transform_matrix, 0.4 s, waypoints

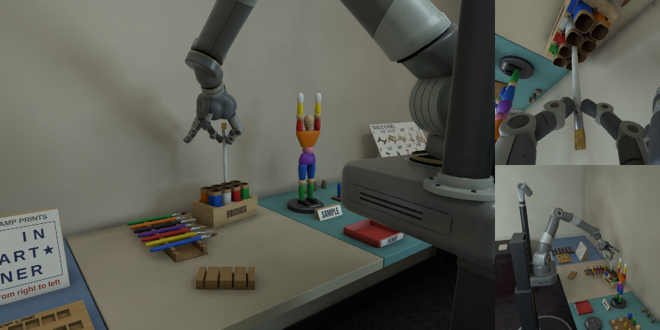R 675 162 272, 48 -38 -79, 70 71 9, 7, tips 0 -16 176, 30 112 167, 0 14 178, -30 111 168. Base. Camera -312 593 403, 87 -45 -20, -46 -89 0
matrix: -0.525 0.700 0.484 0.675 0.593 0.709 -0.383 0.162 -0.611 0.086 -0.787 0.272; gripper: 0.007; thumb: 0.000 -0.016 0.176; index: 0.030 0.112 0.167; middle: 0.000 0.014 0.178; ring: -0.030 0.111 0.168
base: 0.000 0.000 0.000

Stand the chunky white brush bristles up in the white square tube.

matrix: -0.541 0.699 0.468 0.676 0.610 0.709 -0.354 0.161 -0.579 0.094 -0.810 0.209; gripper: 0.000; thumb: 0.000 -0.015 0.176; index: 0.030 0.119 0.162; middle: 0.000 0.011 0.177; ring: -0.030 0.114 0.165
